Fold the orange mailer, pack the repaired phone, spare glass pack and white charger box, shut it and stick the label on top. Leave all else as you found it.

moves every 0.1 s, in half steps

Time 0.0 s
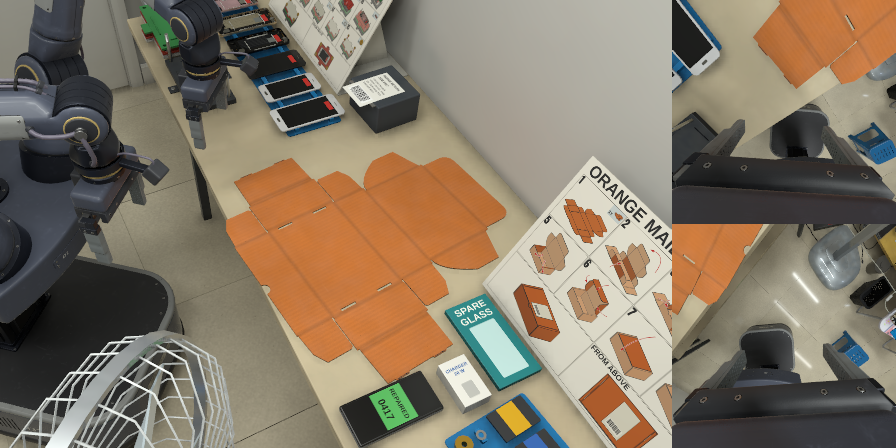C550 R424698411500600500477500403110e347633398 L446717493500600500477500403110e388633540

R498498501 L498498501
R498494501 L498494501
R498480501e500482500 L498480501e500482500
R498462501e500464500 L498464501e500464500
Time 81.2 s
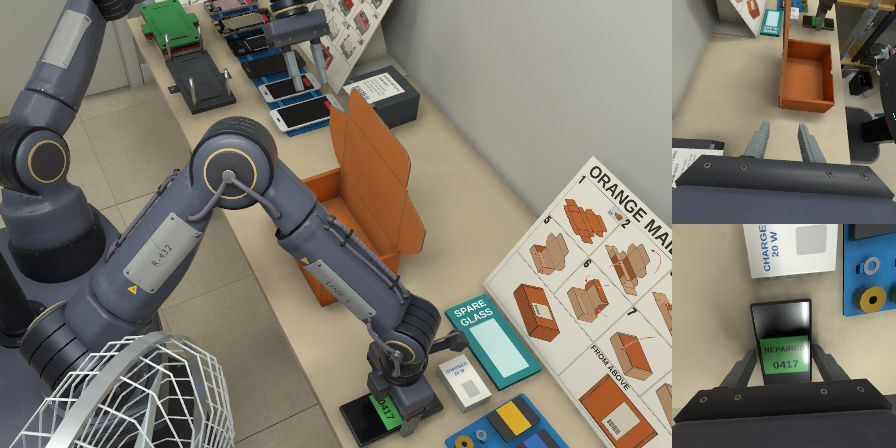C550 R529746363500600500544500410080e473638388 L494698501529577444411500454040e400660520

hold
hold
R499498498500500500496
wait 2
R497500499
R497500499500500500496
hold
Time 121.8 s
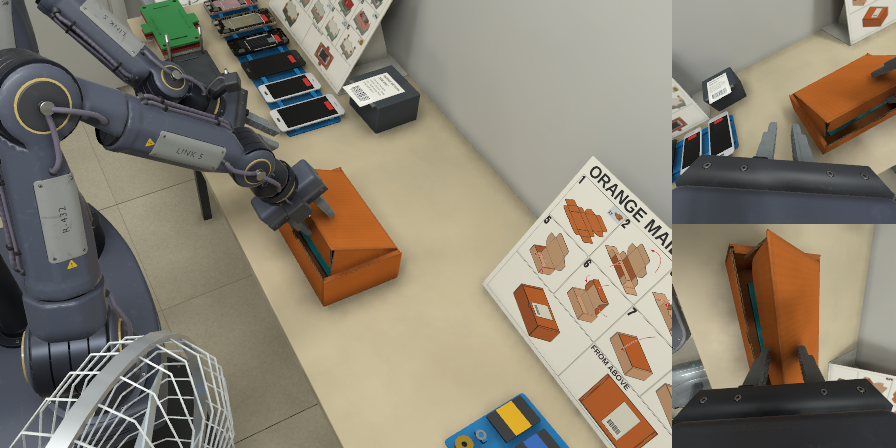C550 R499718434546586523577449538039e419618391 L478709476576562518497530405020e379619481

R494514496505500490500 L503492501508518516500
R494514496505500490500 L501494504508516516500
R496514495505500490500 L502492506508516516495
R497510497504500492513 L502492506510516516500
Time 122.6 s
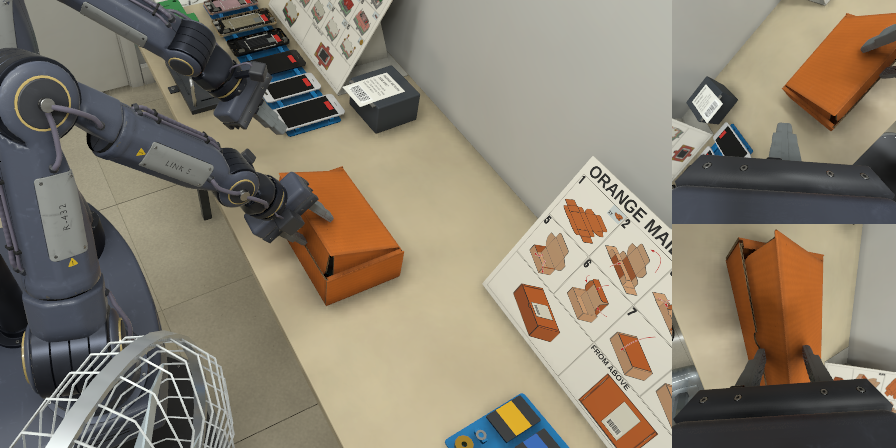C550 R498722434554580527571440536052e418619392 L481706479559581507460536416000e379619482

L525502500509538533500
R494502496498500505500 L541504496507546538500e576538554
R482508489494500513500 L555508494505548539500
R474516486490500520500 L562510496505550540500
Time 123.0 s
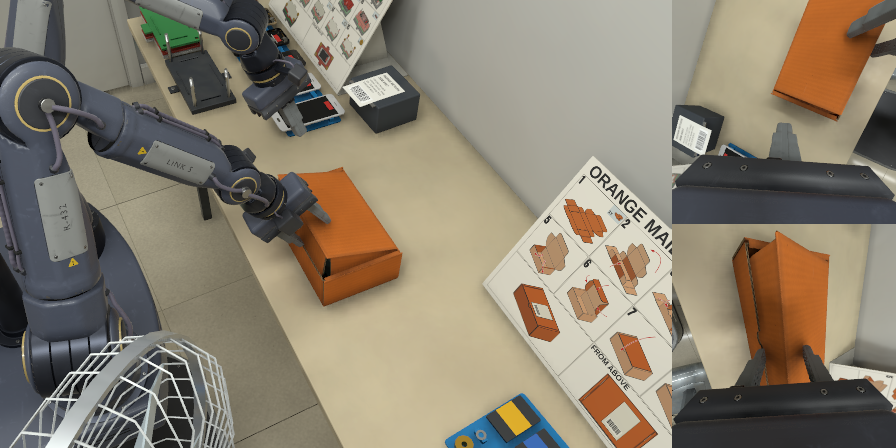C550 R495723433549584525575445537052e418619392 L491708479534594495426523436000e394626492

R476522485489500523500e512504504 L566510496507550540500
R483526489489500523500 L550508498506536530500
R487528492490500520500 L523504499503518514500
R492524494491500516500
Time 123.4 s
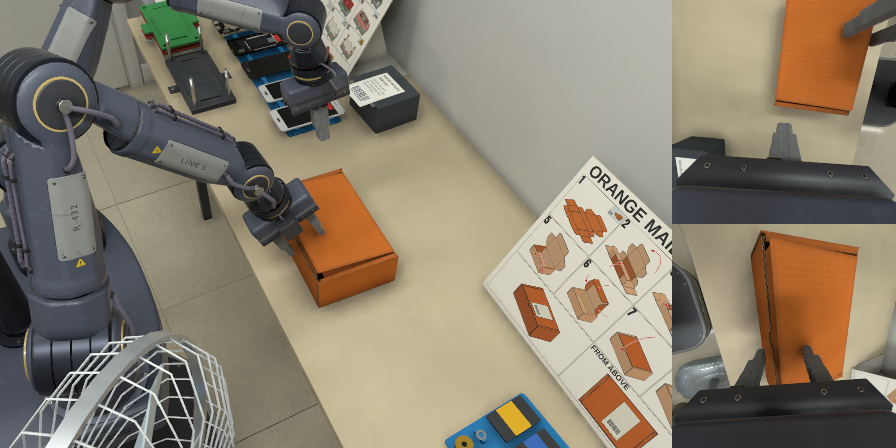C550 R493728431536592518582460541052e421619393 L500709479515598492411510455000e414637494

R494522496492500513500 L498496501
R497514497495500510500
R497508499
hold
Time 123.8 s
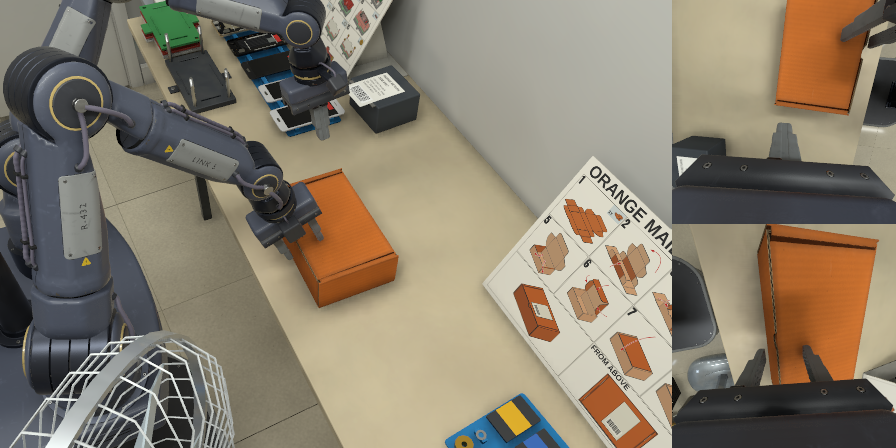C550 R492730431531594515584466542052e425620395 L500709479516598492411510455000e414637494

hold
R499472498500500506500 L501504523499498479500
R504444499500500513460 L506508549496494457500
R520440502501500515460 L504508562494492447500
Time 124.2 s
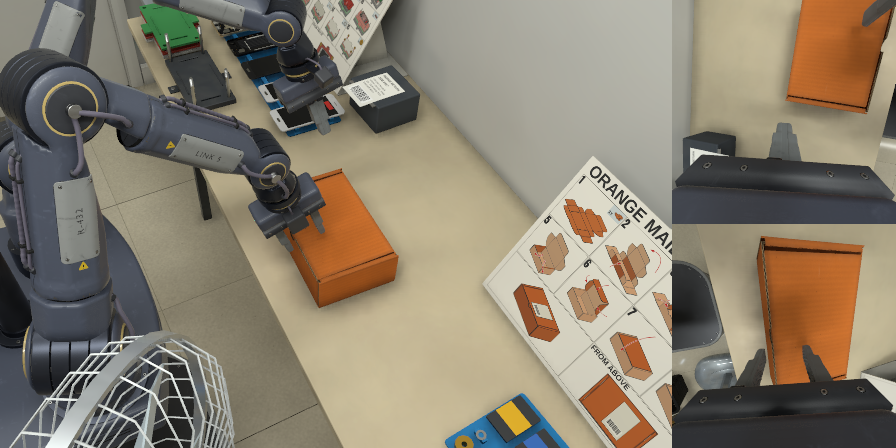C550 R493723431525596516586471542052e425619391 L501711486535593491417527452000e407635497

R538458506501500515460 L506508559496492446536
R555474506501500515460 L506508559497492448500
R564484508503500514465e561518517 L506508559495494449500
R571486509503502514500 L503510563496494446500
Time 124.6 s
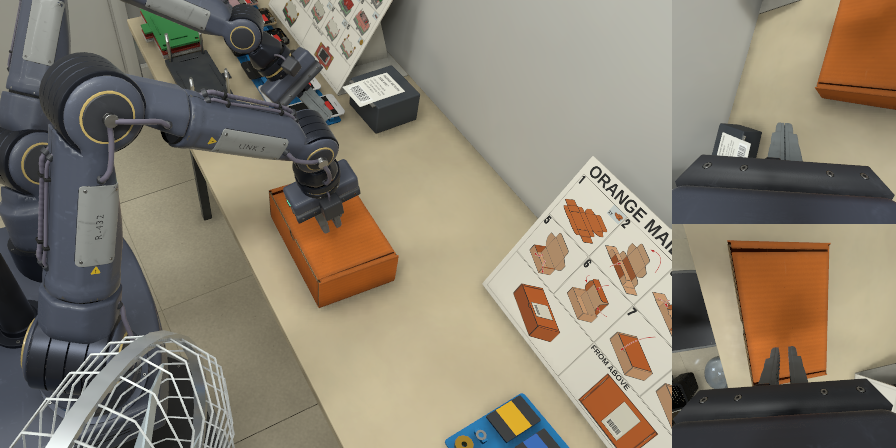C550 R504718433516597516588479542012e436620391 L502713498565576491432552447000e392636505

R567488511501500515500 L502510561502492451500
R568488508501500515500 L499514564517492458500
R564488508503500514500 L496518563535494467500
R539492503 L494520561545494470500
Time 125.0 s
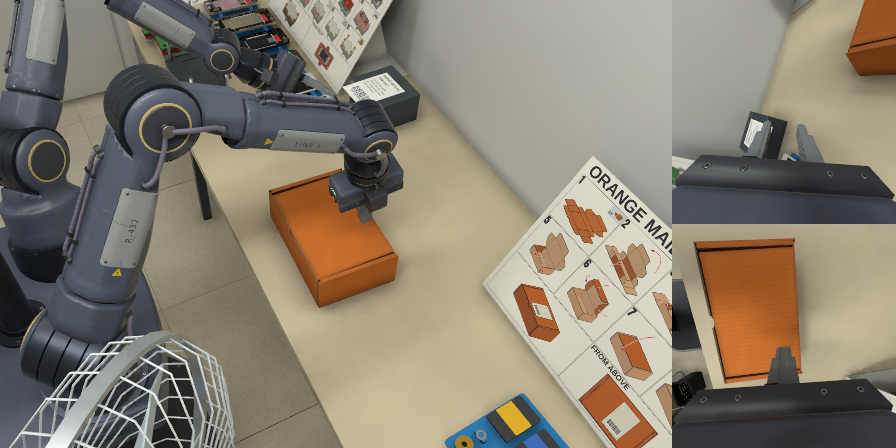C550 R518716435505599516590489542000e450627395 L502717512585553502454575453036e388640510

R513496500501500504500 L494520561545494472500
L493522566545492472500
L496524567543492472500
L514522552533494480500
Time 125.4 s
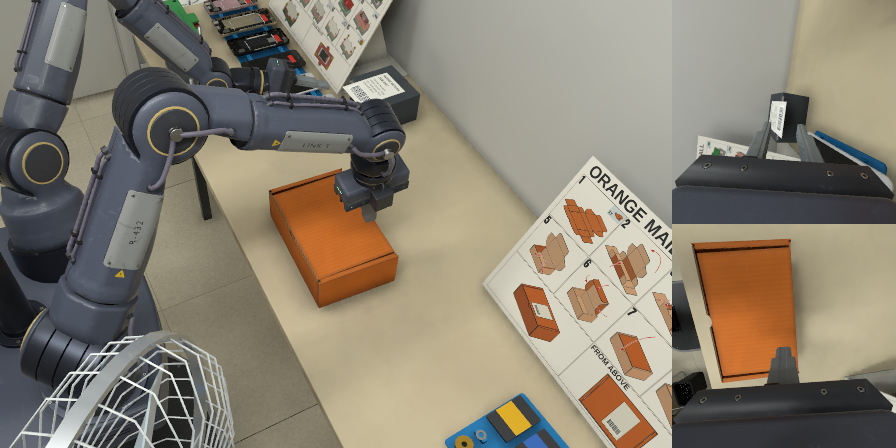C550 R520715436503599517590490542000e452628395 L501722526593531520473594480036e397642509

L533516535519496489500
L529508516509498495500
hold
hold
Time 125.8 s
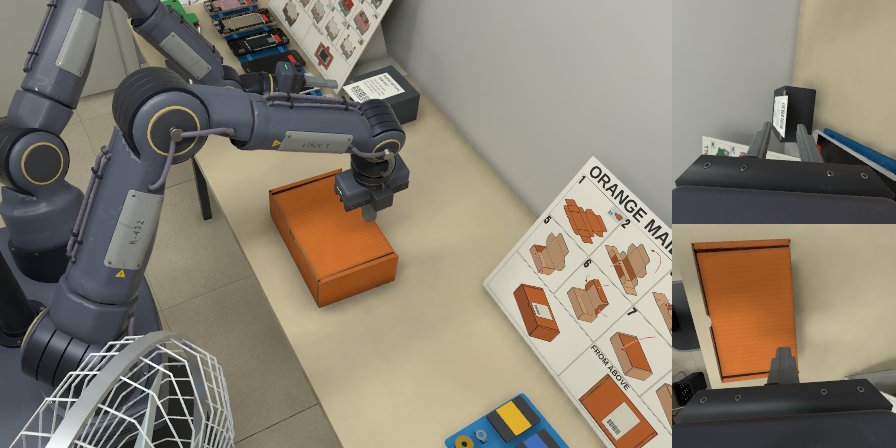C550 R520715436503599517590490541000e452628395 L505725531594524524479597488036e403648512

hold
hold
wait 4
L515502501e507514508
L529504505500502500500
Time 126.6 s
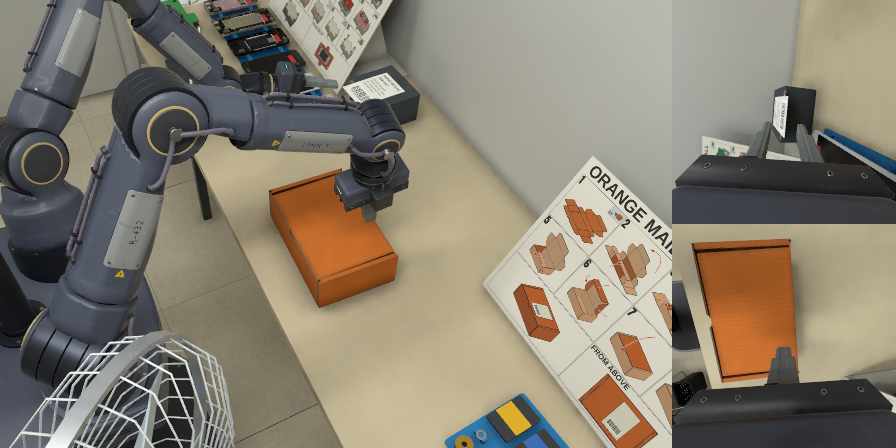C550 R520715436503599517590490541000e452628395 L506725531594524524479597488036e403649512

L534508507
L532506508502502499500
L532506508502504499500
L532504506500504500477
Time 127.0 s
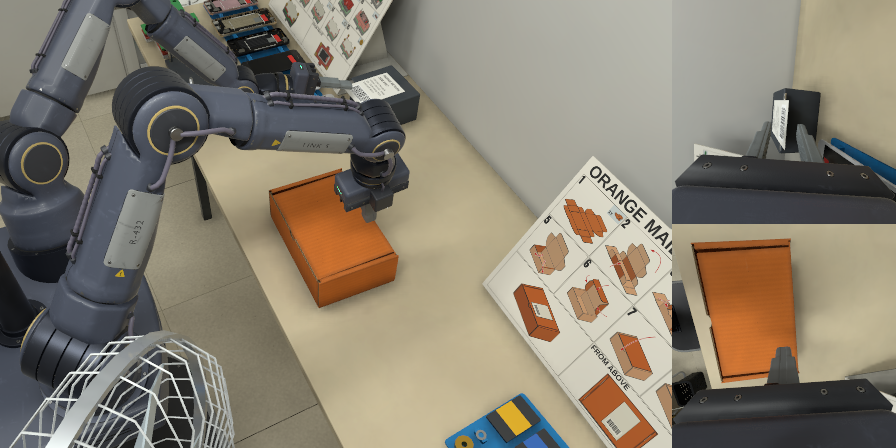C550 R520715436503599517590490541000e452628395 L514727533595523522478597489036e407654514

L520498504
L508490499
hold
hold
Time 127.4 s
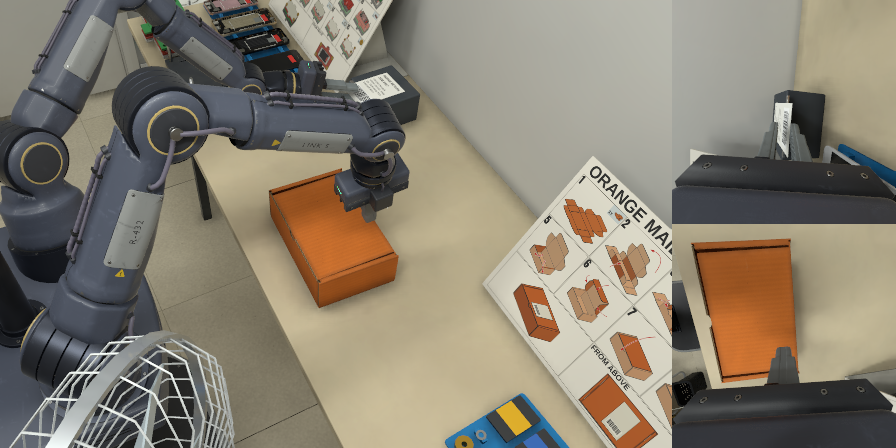C550 R520715436503599517590490541000e452628395 L517726534595524521478597489017e408654514

hold
hold
hold
L499498498499500498496
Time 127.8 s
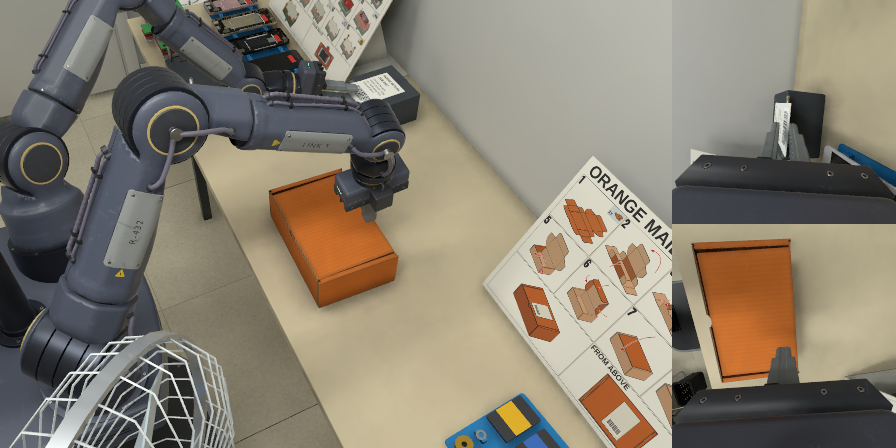C550 R520715436503599517590490541000e452628395 L517726534595524521478597489013e408654514

hold
hold
hold
L500496500500500500497
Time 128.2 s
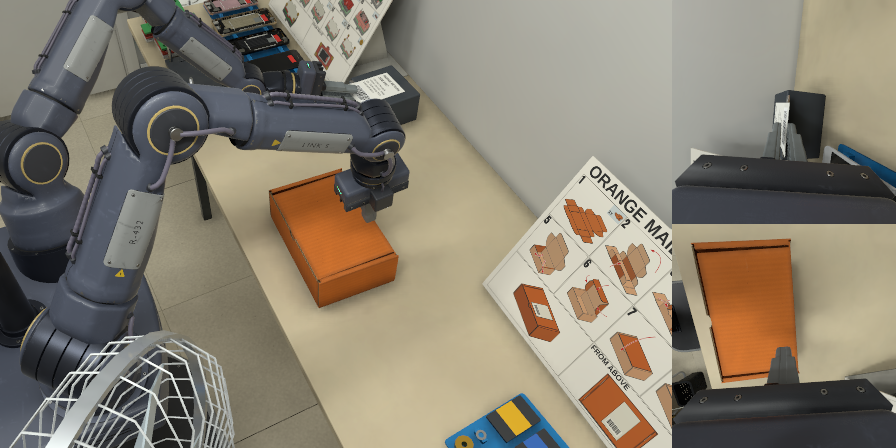C550 R520715436503599517590490541000e452628395 L517726534595523521479597488008e408655514

hold
hold
hold
hold
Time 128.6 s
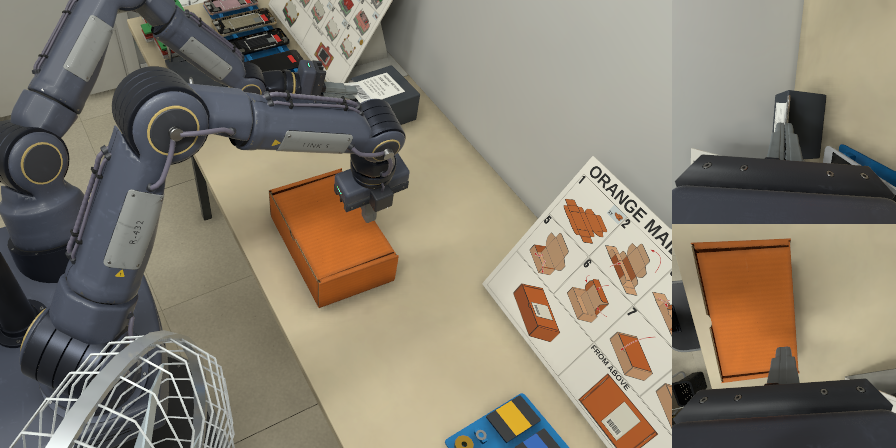C550 R520715436503599517590490541000e452628395 L517726534595523521479597488001e408655514

hold
hold
hold
hold
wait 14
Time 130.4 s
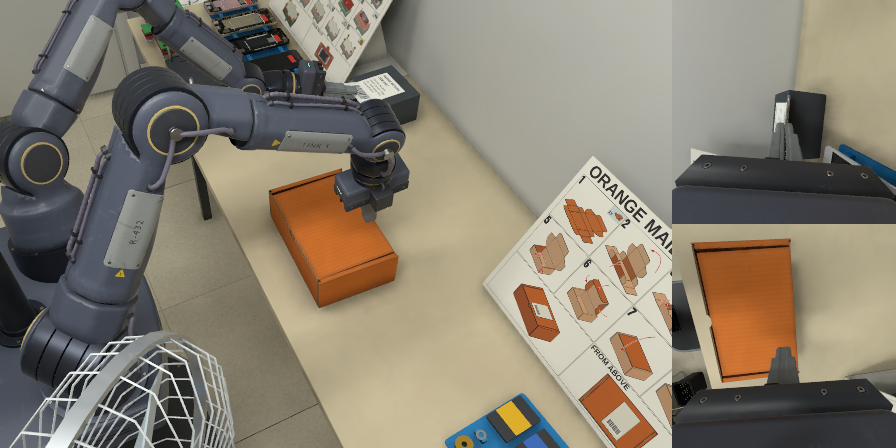C550 R520715436503599517590490541000e452628395 L517726534595523521479597488001e408655514

hold
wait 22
L499490498
L501474497
L501456497
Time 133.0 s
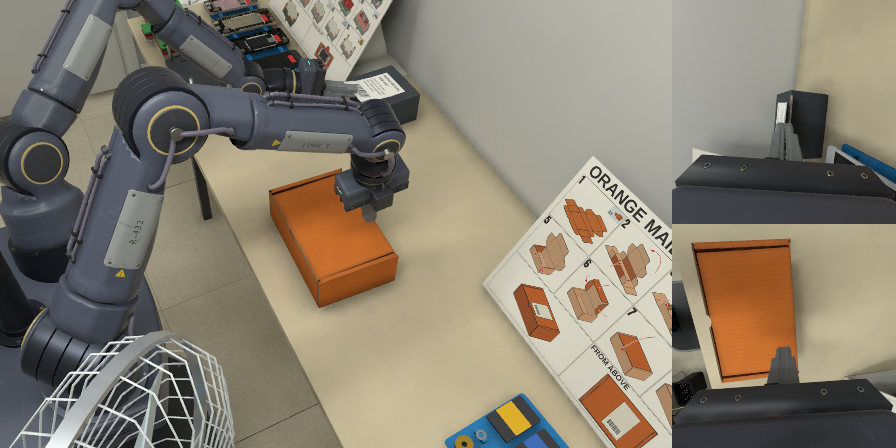C550 R520715436503599517590490541000e452628395 L517724534595523521479597488001e408653513

L498446494
L491448480
L484460453
L476476426
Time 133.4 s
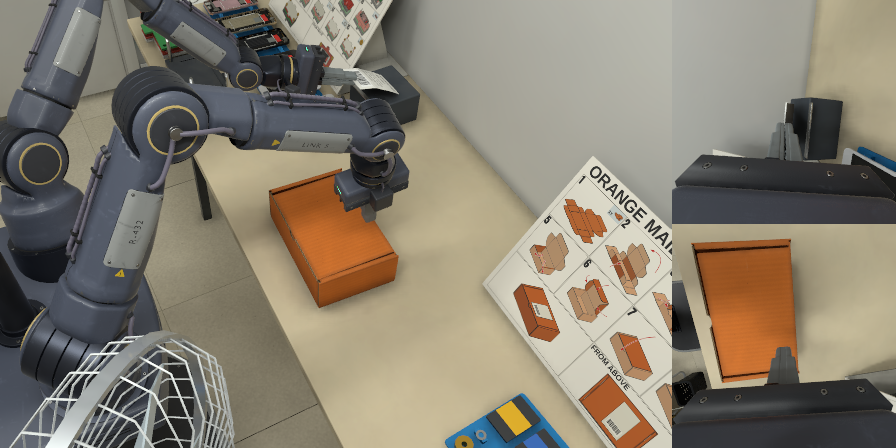C550 R520715436503599517590490541000e452628395 L516715531595523521479597488000e404645509

L471486404502502499500
L468494395
L467496391500502500500
L466496389e506476468
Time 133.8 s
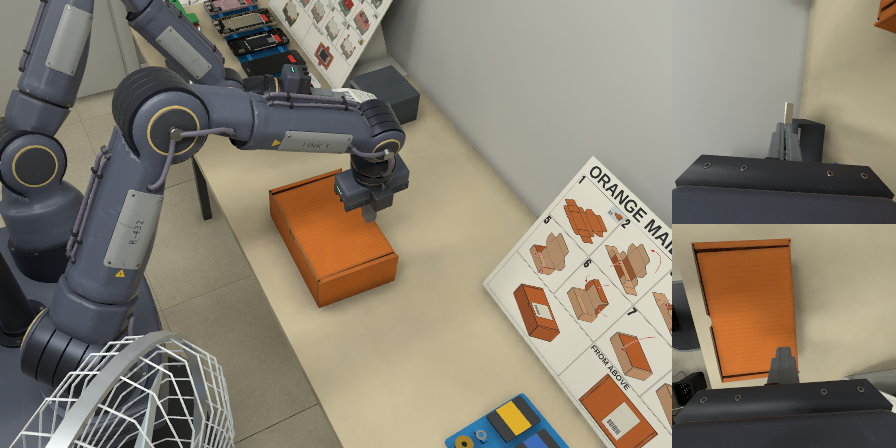C550 R520715436503599517590490541000e452628395 L510712511595523520479597489000e405637500

L466496389500502500500
L466498389
L467496391500502500500
L468496388
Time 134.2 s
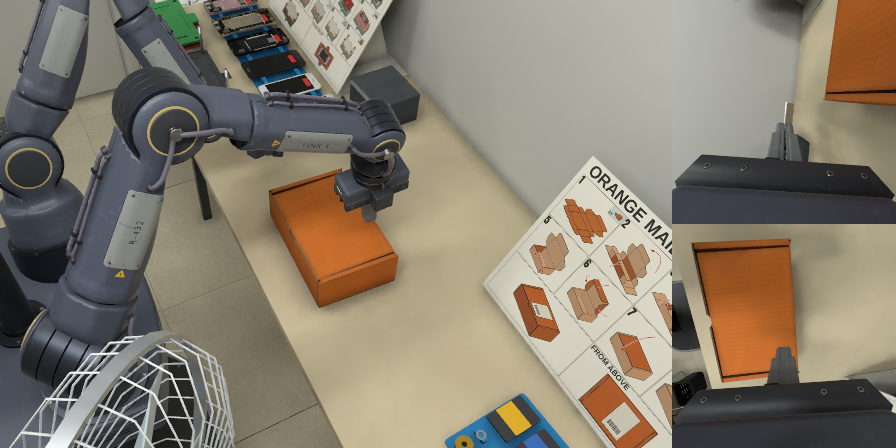C550 R520715436503599517590490541000e452628395 L502712485595523519478597489000e408632493

L471498392500502500500
L476500392502504499500
L479502395e546504461
L484504398500502500500e551510457
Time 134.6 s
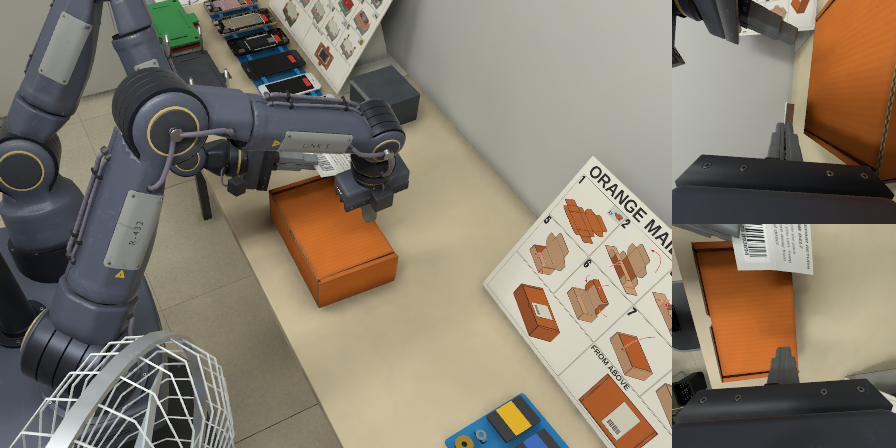C550 R520715436503599517590490541000e452628395 L497712462596523518478597490001e416631484

L491506401e553512452
L495506405500502500500e553514446
L496508402e554516441
L497506425500502500500
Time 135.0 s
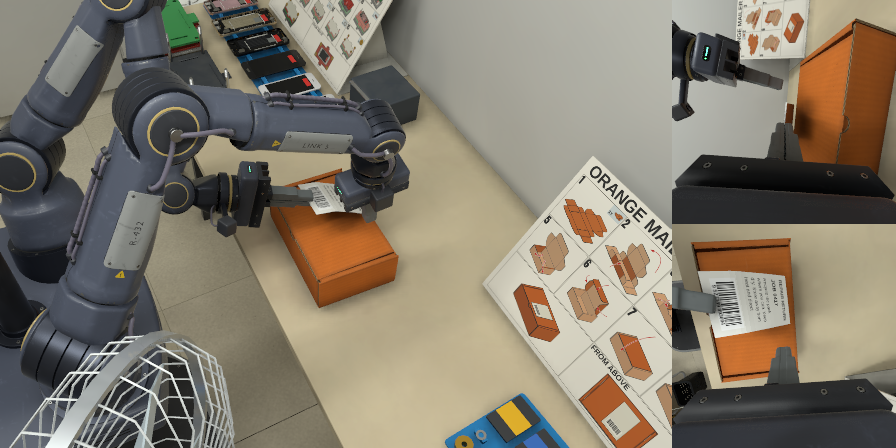C550 R520715436503599517590490541000e452628395 L495714441596523517478597490001e427634472

L498502463
hold
L498498501
hold
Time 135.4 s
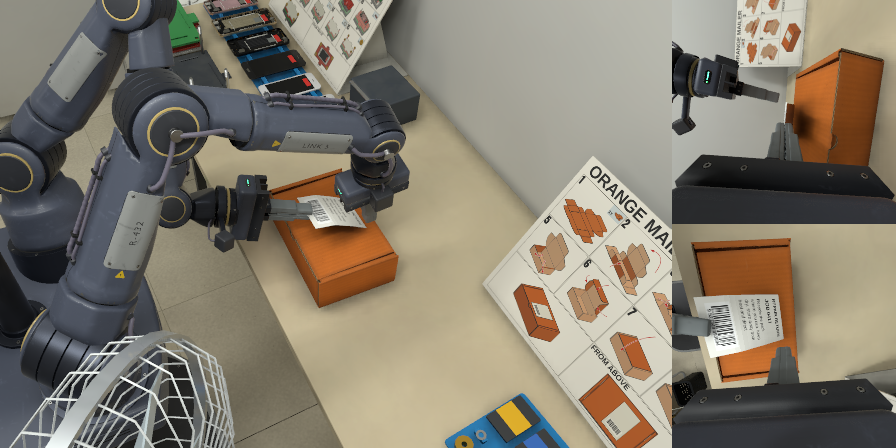C550 R520715436503598517590490541000e452628395 L495714437596523516478597490000e430635469

hold
hold
L498500501
hold
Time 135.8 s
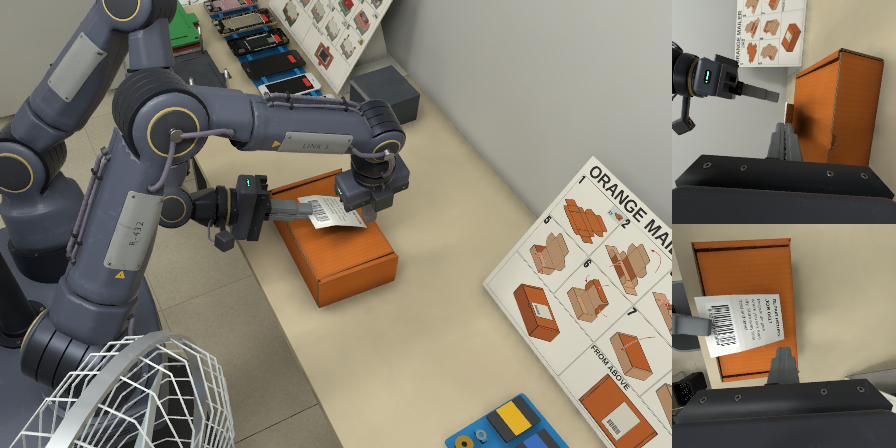C550 R520715436503598517590490541000e452628395 L495714437596523516478597490000e430635469

hold
L498498501
hold
L498500501
L498512501500502500500
R497500503 L498522501
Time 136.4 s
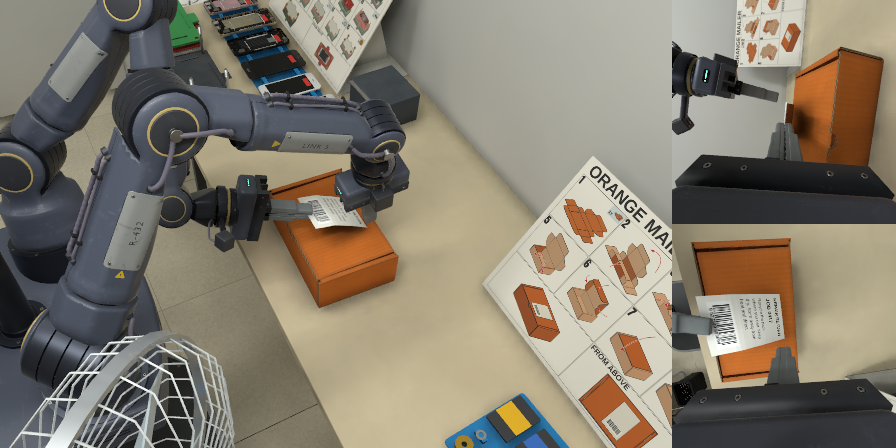C550 R520715436503598517590490541000e452628395 L495715437596523516478597490000e430636470

R490510520496502499500 L498528501499504498500
R480520539491502499500e487520543 L498528501499504498500
R474526547489500499500e486524551 L498528501498504501500
R474528543490500501500e490526546 L498524501498504501500
